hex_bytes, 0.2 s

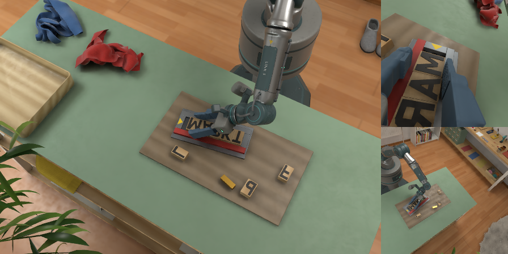R -16 1174 693, -77 57 29, 34 -2 94, 58. Base. Camera 1221, -3 87 49, 100 4 0

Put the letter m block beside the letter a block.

7FE8008058008008004E3800800800
